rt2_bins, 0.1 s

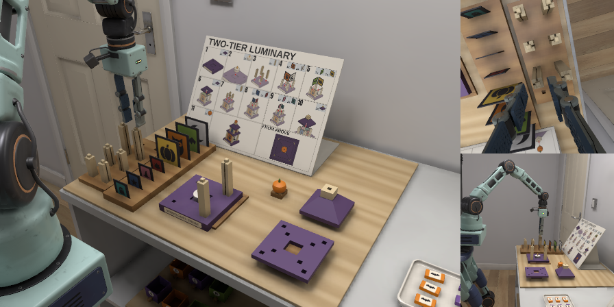R 512 273 954, 0 0 -100, -1 100 0, 34. Base. Camera -156 -507 1447, 69 50 -53, 57 -82 -3

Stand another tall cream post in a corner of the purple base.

0 129 128 122 128 128 128 192 128 128 128
